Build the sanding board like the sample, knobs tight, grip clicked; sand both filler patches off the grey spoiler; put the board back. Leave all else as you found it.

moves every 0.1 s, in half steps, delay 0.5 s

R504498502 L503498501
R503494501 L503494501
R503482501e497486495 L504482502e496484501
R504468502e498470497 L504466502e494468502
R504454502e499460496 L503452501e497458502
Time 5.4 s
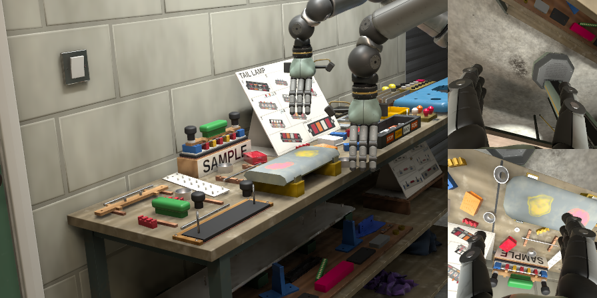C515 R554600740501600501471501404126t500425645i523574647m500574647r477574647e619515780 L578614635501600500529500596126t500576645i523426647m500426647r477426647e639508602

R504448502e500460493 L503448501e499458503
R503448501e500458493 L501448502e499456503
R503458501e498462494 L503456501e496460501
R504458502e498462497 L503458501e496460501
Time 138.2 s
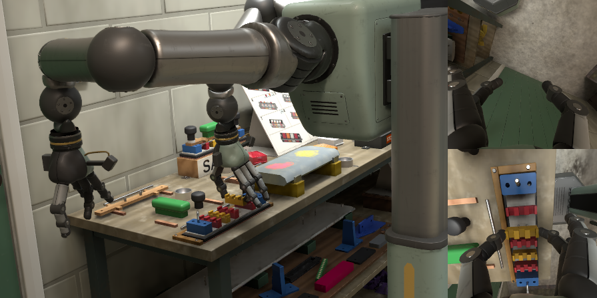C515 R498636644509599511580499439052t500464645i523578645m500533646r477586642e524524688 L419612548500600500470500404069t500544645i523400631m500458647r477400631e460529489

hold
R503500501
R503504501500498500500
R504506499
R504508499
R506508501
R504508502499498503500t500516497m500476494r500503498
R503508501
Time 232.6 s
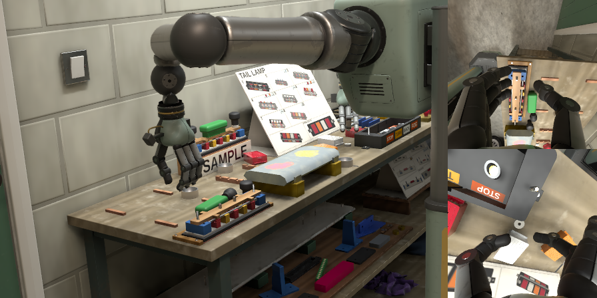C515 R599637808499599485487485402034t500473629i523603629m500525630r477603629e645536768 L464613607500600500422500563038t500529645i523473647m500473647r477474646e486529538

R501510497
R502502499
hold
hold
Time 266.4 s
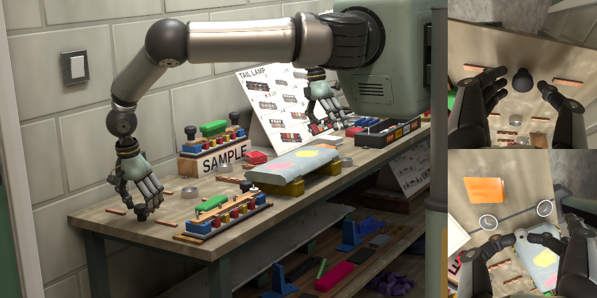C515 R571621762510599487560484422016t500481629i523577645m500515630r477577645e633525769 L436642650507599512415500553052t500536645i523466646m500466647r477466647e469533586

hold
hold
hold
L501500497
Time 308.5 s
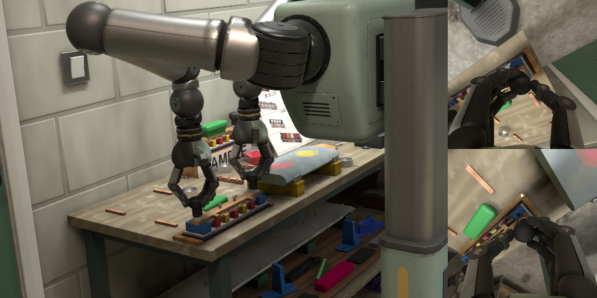C515 R509627660500600500598500517031t500478644i523516645m500527647r477514645e548515708 L474628614500600500402500483031t500522644i523487644m500473647r477484645e437521560

R508500502497614499500 L506498501500614500500
R507500500499612498500e503514505 L506500501500614500500e507484510
R509500499499614498500t500514496m500483496 L506500498501614502500
R508500497500614500500 L506498498501614502500
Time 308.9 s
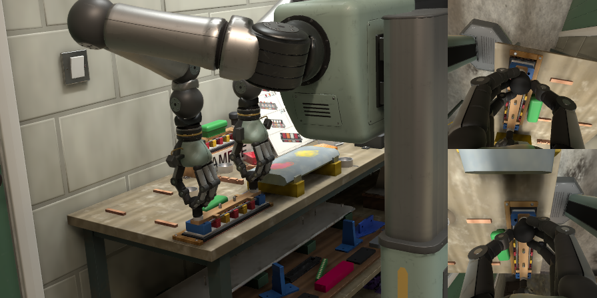C515 R509627660500600500579500438031t500478644i523516645m500527647r477514645e550519710 L474628614500600500421500562031t500522644i523487644m500473647r477484645e438519561

R506500498500612500500e502514503 L506498498500612500500e505486508
R505500497497612499500 L505498497502612499500
R505500497497614499500 L504498495502614499500e509482506
R504500495500614500500 L502498496501614502500
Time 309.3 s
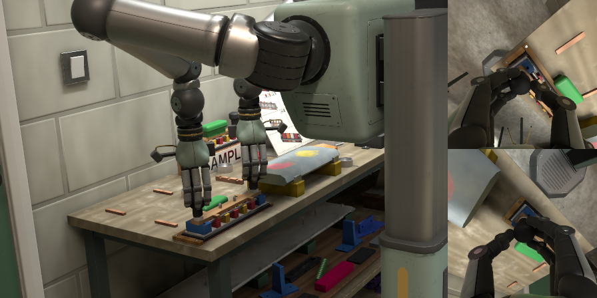C515 R510627661500600500495500400031t500479644i523516645m500527647r477514645e552523712 L474628615500600500505500600031t500522644i523487644m500473647r477484645e440514564

R501500494500612500500e494510499 L502498496501612502500
R501500494500612500500t500509497i500497499m500486497 L502498496502610499500t500489496m500513497
R499500496498598501500t500503499i500499500m500495499 L499498496502598499500t500496499m500504499r500501500
R501500497498576501500t500499500i500501500m500501500 L499498496500578500500t500501500m500499500r500499500e507486503
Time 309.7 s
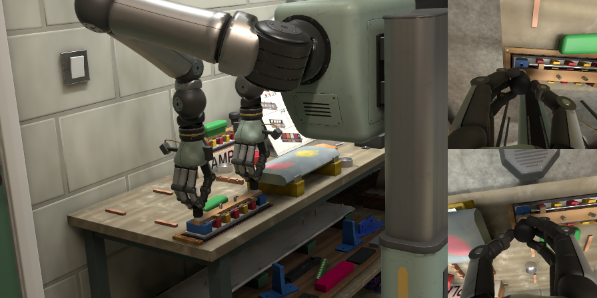C515 R511627660500600499429500430031t500479644i523516645m500528647r477514645e552525713 L475628615500600500571500570031t500522645i523487644m500473647r477484645e441512565

R499500498500546500500r500501500 L501498497500546500500i500499500
R497500499500516500500i500501500m500501500r500502500 L500500500500516500500t500501500i500498500m500499500r500499500
Rt500499500i500502500m500501500 Lm500499500r500498500
R497500499500494500500t500497500i500504500m500503500r500504500 L497500499500494500500t500503500i500496500m500497500r500496500
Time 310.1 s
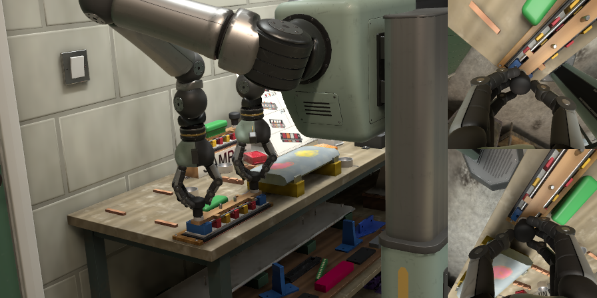C515 R511627660500600500400500504031t500479645i523516645m500527648r477514645e552528713 L476628614500600500600500497031t500522645i523487644m500473647r477484645e442508567

R497500499500468500500t500493500i500511501m500506500r500510501e495492496 L497498499500468500500t500507500i500490501m500494500r500491501
R499500498500440500500t500490500i500512501m500506499r500513501 L499498498500438500500t500510500i500487502r500489502
R500498500501414502500t500490500m500503499r500511501 L502500499500412500500i500488502m500497500
R502498499503394501500t500496500m500500499r500507501e498488497 L502500499500396500500t500504500m500500499r500494501e493516493
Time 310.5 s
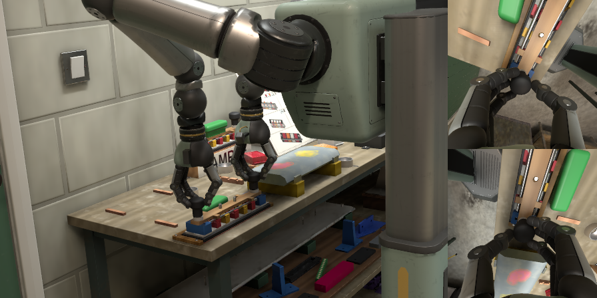C515 R511628660500600500405500532034t500477645i523517645m500529648r477515645e552529714 L475628614500600500595500468035t500524645i523486644m500471647r477483645e443506567

R503498498503386501500m500498500r500504501 L502498499500388500500t500501500i500496501m500502500
R502498496500388500500t500501500m500497500e498486497 L502498499500388500500t500499500m500503500r500498500
R502498499500386500500m500497500 L501498497500386500500i500498500
R500498500503386501500 L502498499500386500500i500499500
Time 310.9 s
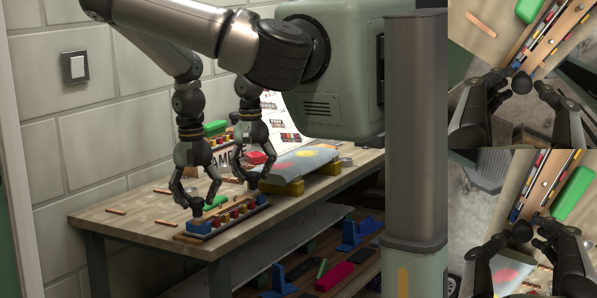C515 R510628660500600500400500502047t500470645i523527646m500534647r477525646e552528713 L475628614500600500600500499047t500531645i523476645m500466647r477474646e443507566

R502498499503388501500e494484494 L502500499500386500500e493516497
R502500499502388499500m500499500 L502500499500388500500
R502500499500386500500 L502498499500386500500
R502498499501386502500e497486495 L502498499499386498500e496516493
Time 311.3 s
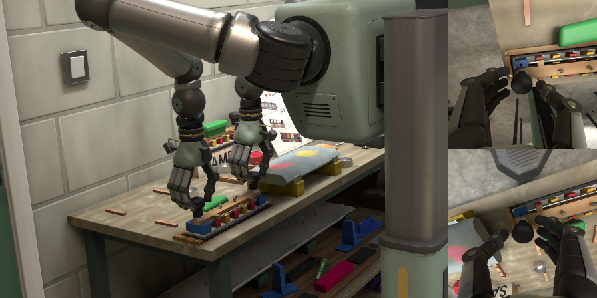C515 R510628660500600499432500427048t500467645i523530646m500532647r477530647e551526713 L475628614500600500568500573047t500533645i523471647m500468647r477470647e441511564

R502498499501388502500 L502500499499388498500
R502498496501386502500 L502500499500388500500
R502498499503386501500e493484493 L502498499500386500500e496514498
R502498499503388501500 L502498499500386500500
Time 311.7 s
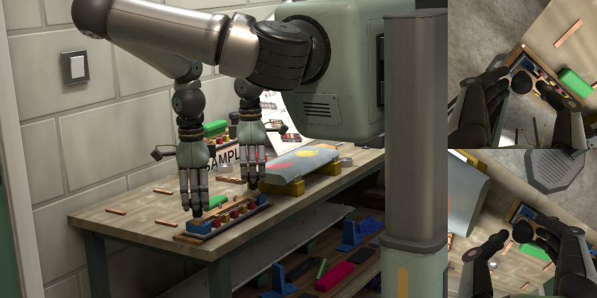C515 R510628660500600500520500402046t500467645i523530646m500531647r477530647e551522711 L475628614500600500480500598046t500533645i523470647m500469647r477470647e439516562

R502498499502386499500 L501500497500386500500
R501500497500388500500e495484492 L502500499500388500500e496516498
R501498497501388502500 L502498499500388500500
R503498498501388502500 L502498499499388498500
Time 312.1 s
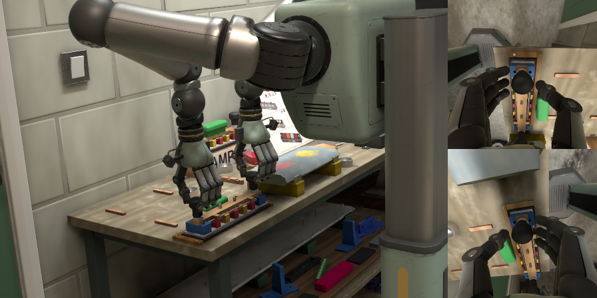C515 R510628660500600500581500441046t500467645i523530646m500531647r477530647e550520711 L475628614500600500419500559046t500533645i523470647m500469647r477470647e438518561

R503498501501388502500e496486493 L502498499499388498500e499514496
R503500501502388499500 L502498499500388500500
R502498499502386499500 L502500499500386500500
R501498497501386502500e495484489 L502500499500386500500e496514498
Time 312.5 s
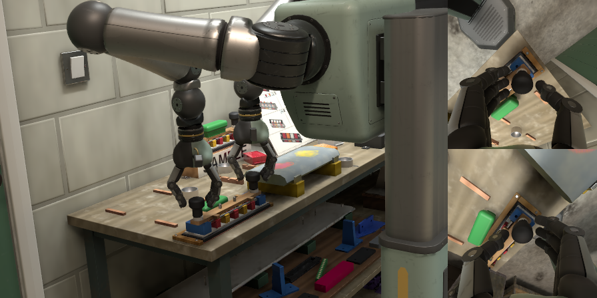C515 R510628660500600500595500532046t500467645i523530646m500531647r477530647e549515708 L475628614500600500405500468046t500533645i523470647m500469647r477470647e437522560

R501498497501386502500 L502498499500388500500
R503498498501388502500t500502500i500499500m500498500r500498500 L503498498500390500500t500498500i500502500m500502500r500502500
R505500497500402500500t500505500i500495500m500494500r500495500 L504498495500402500500t500495500i500505500m500506500r500505500e497510495
R505500497500424500500t500508500i500492500m500491500r500491500 L505498497500422500500t500491500i500508500m500509500r500509500
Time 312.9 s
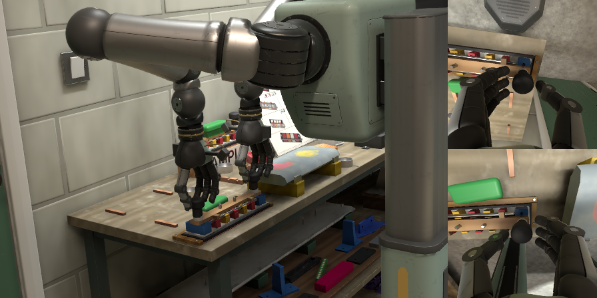C515 R510628660500600500549500587046t500467645i523530646m500531647r477530647e548512707 L475628614500600500451500413046t500533645i523470647m500469647r477470647e436524559

R502498496501456502500t500511500i500490500m500495500r500495500 L503500498500456500500t500490500i500505500m500505500r500505500
Rt500505500i500496501m500500499r500495500 Lt500495500i500505500m500501500r500505500
Rt500505500i500496500m500501499r500496500 L501498497500498500500t500500499i500505500m500499500r500504500
Rt500504498i500499499m500494498r500497499 Lt500496499i500501500m500504499r500502500
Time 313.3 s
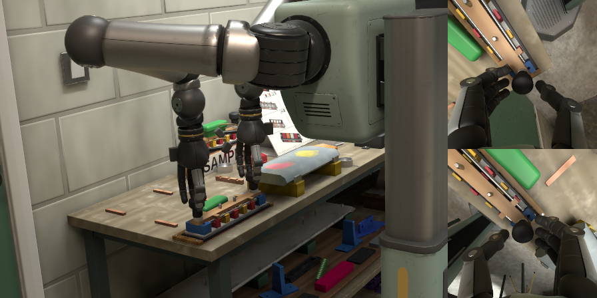C515 R510628660500600500469500595044t500468645i523529646m500530647r477529647e547509705 L475628614500600500531500405044t500532645i523471647m500470647r477471647e435528558

R500498500500506500500t500510496i500496498m500490498r500495498 L502500499500506500500t500490497i500503499m500508498r500504499
R500498500500530500500t500514495i500494498m500487498r500494498 L502500499500530500500t500484495i500505498m500511497r500506498
R501498497500560500500t500514495e498506501 L501498497500560500500t500484494
R501498497499588498500i500496499m500487497r500496499 L499498498500588500500t500484494i500505498m500512497r500505498e501486502
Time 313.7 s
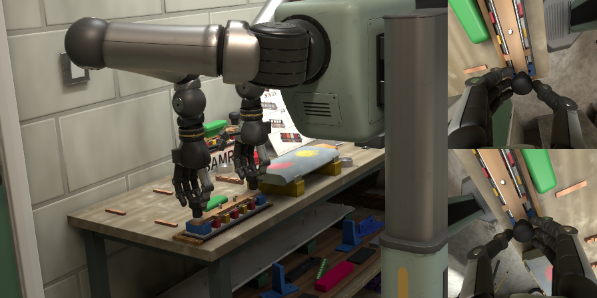C515 R511628659500600500444500583034t500475645i523521647m500527647r477522647e547508704 L475628614500600500556500417034t500526645i523477646m500474647r477478647e435529558

R499498498497604499500t500514495i500496499m500485496r500497499 L500498500500604500500t500486495i500503499m500514497
R500500500497614499500m500484496 L500498500501612502500m500516497r500503499
R500500500500614500500e505518508 L500498500501614502500m500516496e503486505
R501498502500612500500r500499500 L501498502500614500500
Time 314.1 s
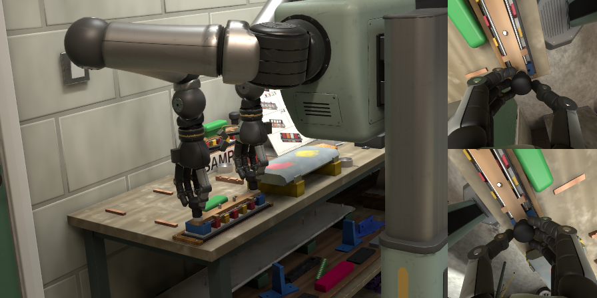C515 R510628659500600500458500591031t500478644i523517645m500527647r477517645e547508705 L475628613500600500542500409032t500523644i523482645m500474647r477483645e435528558

R501498502497614499500 L501498502500616500500e505484508
R499498503497614499500 L501498502498612501500
R499498503498616501500e504514507 L501498502499614503500
R502498503498614501500 L501498502501614502500
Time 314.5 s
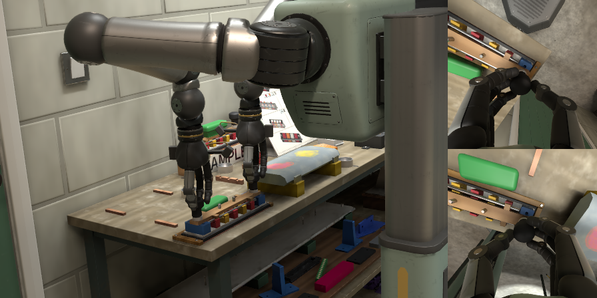C515 R510628659500600500533500594031t500478644i523516645m500527647r477514644e547511706 L474628613500600500468500405031t500522644i523485644m500473647r477484645e436526558

R504498502498614501500 L504498502500614500500e505482508
R505500504499616498500 L504498502500616500500
R505500504499612498500e504514507 L504498502501614502500
R507500503500612500500 L506498501501612502500
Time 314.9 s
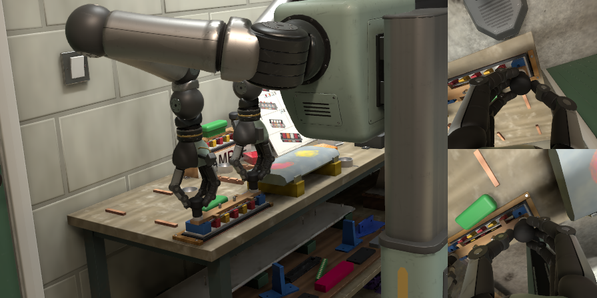C515 R509628659500600500593500538031t500478644i523516645m500527647r477513644e548515708 L474628614500600500408500462031t500522644i523485644m500473647r477484645e436523559

R507500503500614500500 L506498501501614502500e507486514
R508500502498614501500 L506498501501614502500
R508500502498612501500 L506500501501612502500e508484512
R509500499499612498500e502514503 L507498500501612502500
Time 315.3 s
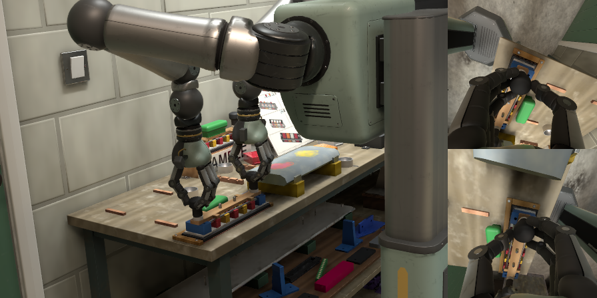C515 R509628660500600500584499446031t500478644i523516645m500527647r477513644e550519710 L474628614501600500415501553031t500522644i523485644m500473647r477485645e438519561

R509500499499614498500e502512503 L506498498500614500500
R508500497500614500500e502514503 L506500498500614500500
R508500497500614500500e503516505 L505500497503614501500
R507500496497614499500e501514502 L505498497503614501500
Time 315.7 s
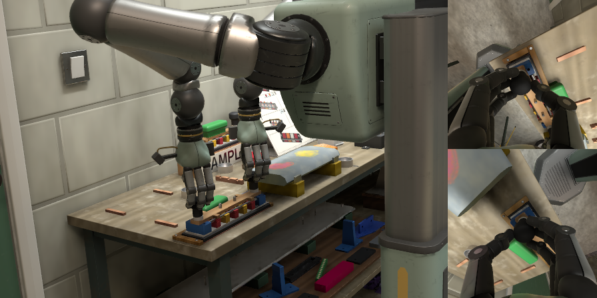C515 R509628660500600500526500404031t500478644i523516645m500527647r477513644e551522711 L474628615500600500473500596031t500522644i523485644m500473647r477485645e439516563

R504500495497614499500 L504498495500614500500
R502500496500614500500 L502498496500614500500
R502500496500610500500t500510497m500488497 L502498496502610499500t500490497m500512497e508484502
R499500496500598500500t500503499i500499500m500496499 L501498494502598499500t500497499m500504499r500501500
